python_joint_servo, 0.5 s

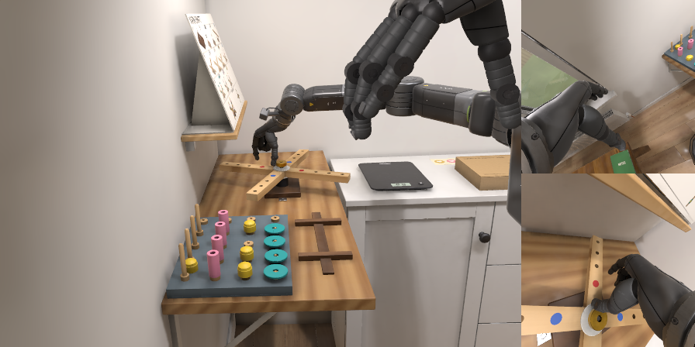R joints 95 62 -95 53 -109 57 -142, 587 -627 95, 0 1 -100, 76 -65 0, 41, tips 24 10 125, 15 89 126, 6 44 74, -10 40 66, -21 39 60. L joints 11 128 32 102 121 -80 30, 368 330 442, 0 0 -100, -100 0 0, 96, tips 15 12 123, 21 -106 124, 4 -106 125, -13 -107 122, -28 -104 102. Torso joints 262. Base. Camera 473 685 526, 10 -93 -34, -100 -8 -5
right.servo_j([1.665, 1.089, -1.655, 0.929, -1.899, 0.987, -2.473])
right.gripper.move(0.041)
right.move_thumb(0.024, 0.010, 0.125)
right.move_index(0.015, 0.089, 0.126)
right.move_middle(0.006, 0.044, 0.074)
right.move_ring(-0.010, 0.040, 0.066)
right.move_little(-0.021, 0.039, 0.060)
left.servo_j([0.188, 2.225, 0.564, 1.783, 2.105, -1.405, 0.515])
left.gripper.move(0.096)
left.move_thumb(0.015, 0.012, 0.123)
left.move_index(0.021, -0.106, 0.124)
left.move_middle(0.004, -0.106, 0.125)
left.move_ring(-0.013, -0.107, 0.122)
left.move_little(-0.028, -0.104, 0.102)
torso.move(0.262)
base.move(0.000, 0.000, 0.000)

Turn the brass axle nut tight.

right.servo_j([1.666, 1.099, -1.651, 0.943, -1.907, 0.992, -2.466])
right.gripper.move(0.059)
right.move_thumb(0.004, -0.008, 0.121)
left.servo_j([0.194, 2.223, 0.563, 1.786, 2.105, -1.408, 0.517])
base.move(0.000, 0.000, -0.001)
